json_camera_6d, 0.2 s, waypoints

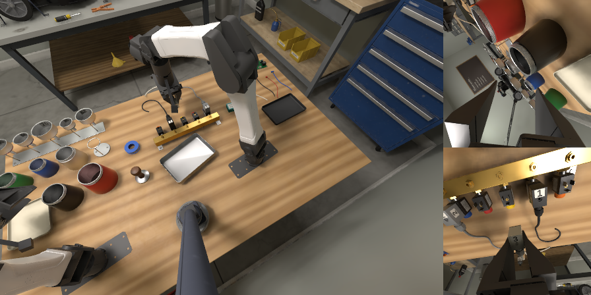R -185 -176 704, -9 27 96, -89 41 -20, 21. L -554 139 510, 3 -57 82, -68 59 44, 75. Camera 1446, 0 -47 -88
{"right": {"position": [-0.185, -0.176, 0.704], "rotation": [0.448, 0.872, -0.199, -0.889, 0.411, -0.202], "gripper": 0.021}, "left": {"position": [-0.554, 0.139, 0.510], "rotation": [0.733, 0.570, 0.372, -0.680, 0.587, 0.439], "gripper": 0.075}}

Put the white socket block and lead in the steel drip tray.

{"right": {"position": [-0.177, -0.185, 0.674], "rotation": [0.507, 0.836, -0.209, -0.856, 0.461, -0.234], "gripper": 0.011}, "left": {"position": [-0.554, 0.139, 0.510], "rotation": [0.732, 0.571, 0.372, -0.680, 0.587, 0.439], "gripper": 0.075}}
